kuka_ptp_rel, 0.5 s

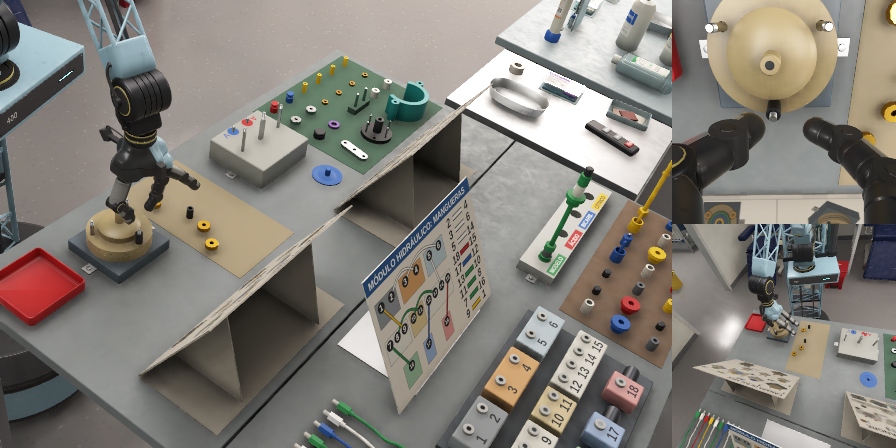R joints 7 19 -14 122 7 40 -98, 554 -171 141, 0 1 -100, 31 95 0, 30, tips 0 -27 176, 30 122 160, 0 26 178, -30 124 157. Torso joints 499. Base. Camera 1143 -1217 1239, -13 73 -67, 93 33 18

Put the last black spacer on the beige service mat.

PTP_REL {A1 2.99, A2 5.23, A3 2.01, A4 0.31, A5 1.67, A6 -5.46, A7 -5.10}
GRIP(30.0)
